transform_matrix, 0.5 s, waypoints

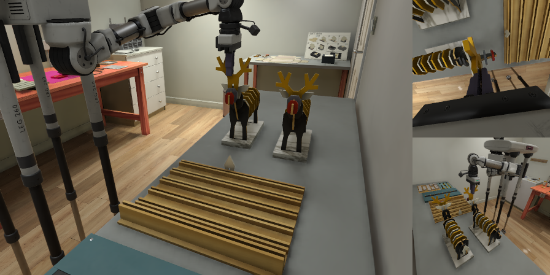R 653 254 308, 0 0 -100, 3 -100 0, 5. Base. Camera 955 -640 493, -37 83 -41, 92 40 -2
matrix: 0.999 0.033 0.000 0.653 0.033 -0.999 0.005 0.254 0.000 -0.005 -1.000 0.308; gripper: 0.005
base: 0.000 0.000 0.000

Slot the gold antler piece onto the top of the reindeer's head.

matrix: 0.999 0.032 0.001 0.653 0.032 -0.999 -0.003 0.261 0.001 0.003 -1.000 0.290; gripper: 0.000
base: 0.000 0.000 0.001
